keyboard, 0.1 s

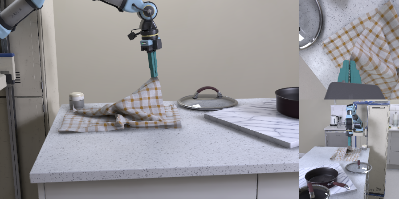R 14 316 1690, 10 99 2, -57 8 -82, 2. Camera 477, 0 24 97, 100 1 0

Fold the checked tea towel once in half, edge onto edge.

> d12 f14 w13 e1 l1
